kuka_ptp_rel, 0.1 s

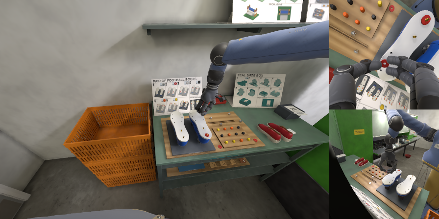R joints 116 20 -113 104 -71 19 27, 737 -14 168, 1 0 -100, -83 56 -1, 9, tips 0 -17 158, 15 15 160, -15 15 160. Torso joints 662. Base. Camera 137 28 638, 72 29 -64, 37 -93 0

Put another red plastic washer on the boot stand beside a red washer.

PTP_REL {A1 0.97, A2 0.32, A3 -0.65, A4 2.72, A5 1.28, A6 0.05, A7 7.47}
GRIP(0.0)
